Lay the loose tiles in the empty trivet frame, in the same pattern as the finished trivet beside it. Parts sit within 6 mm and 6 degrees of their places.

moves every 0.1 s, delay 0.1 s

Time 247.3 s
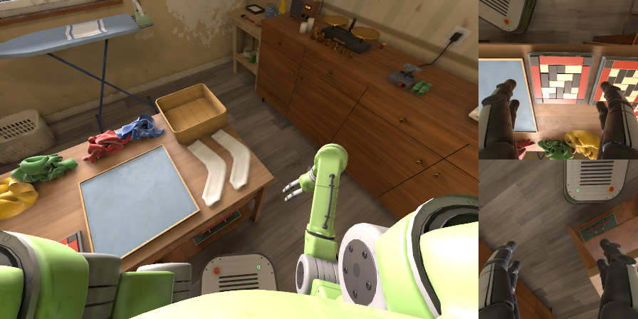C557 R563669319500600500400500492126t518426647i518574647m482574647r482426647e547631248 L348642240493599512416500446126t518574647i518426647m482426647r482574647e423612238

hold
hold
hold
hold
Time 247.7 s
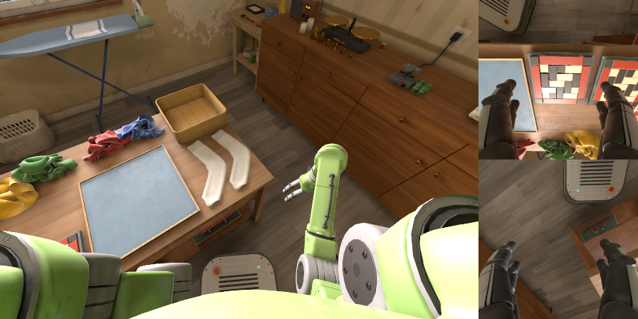C557 R563669319500600500400500492126t518426647i518574647m482574647r482426647e547631248 L348642240493599512416500446126t518574647i518426647m482426647r482574647e422612238

hold
hold
hold
hold
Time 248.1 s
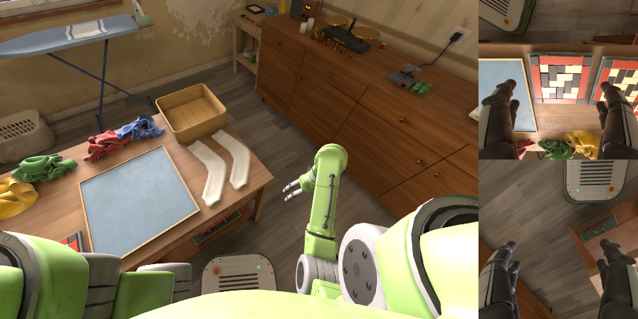C557 R563669319500600500400500492126t518426647i518574647m482574647r482426647e547631248 L348642240493599512416500446126t518574647i518426647m482426647r482574647e422612238

done
